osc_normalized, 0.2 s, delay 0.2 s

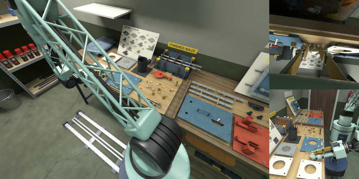R 671 -356 35, 0 -90 -44, 100 0 1, 47. Base. Camera 24 144 678, 37 -56 -74, -83 -55 0

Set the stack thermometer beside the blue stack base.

[0.000, 0.000, 0.000, 0.000, 0.000, 0.000, 0.31, 0.000, 0.000, 0.000]
